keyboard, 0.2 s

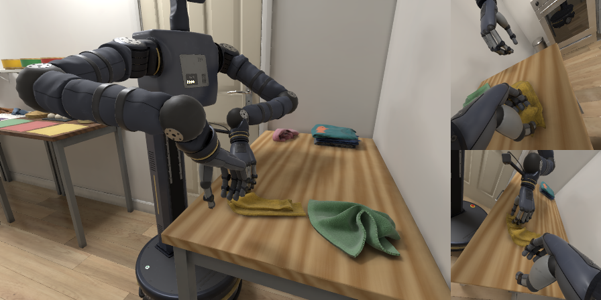R -19 274 483, -1 100 0, 60 0 80, 34, tips 15 22 124, 21 71 125, 4 72 125, -13 72 122, -28 74 109. L 29 354 687, 1 100 -7, -5 7 100, 32, tips 15 -23 124, 21 -69 125, 4 -70 125, -13 -70 122, -28 -72 109. Base. Camera 1172, -1 32 95, 100 2 0

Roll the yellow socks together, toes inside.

L> x15 thumb 1 -13 -2 index 0 6 -2 middle 0 4 -1 ring 0 3 0 little 0 3 0
